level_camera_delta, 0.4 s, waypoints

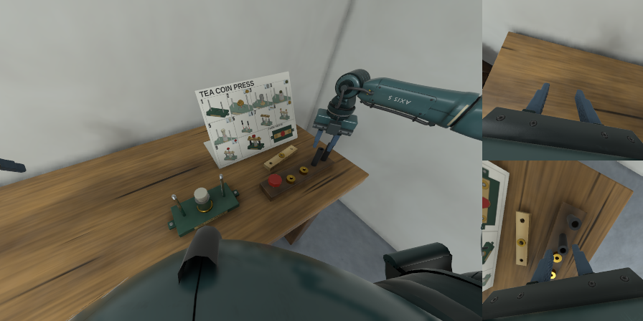R 287 371 430, 0 100 0, 91 0 -42, 37. L -566 293 242, -29 81 51, 86 -1 50, 50. Base. Head -11 46. Camera 499, 0 72 69, 100 0 0

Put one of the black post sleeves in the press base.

R500531500501500500500 L500500500 B500500500 E500500
